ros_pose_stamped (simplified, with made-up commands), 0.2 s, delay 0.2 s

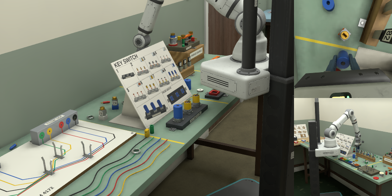R 495 275 46, -1 0 -100, -74 -68 1, 36. Base. Camera -1121 1277 683, 79 -50 -35, -55 -83 -6
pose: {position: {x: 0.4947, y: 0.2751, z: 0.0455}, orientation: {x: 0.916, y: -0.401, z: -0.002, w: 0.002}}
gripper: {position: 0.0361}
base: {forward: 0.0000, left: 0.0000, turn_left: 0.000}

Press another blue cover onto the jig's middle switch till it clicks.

pose: {position: {x: 0.4861, y: 0.2740, z: 0.1568}, orientation: {x: 0.916, y: -0.401, z: -0.002, w: 0.002}}
gripper: {position: 0.0254}
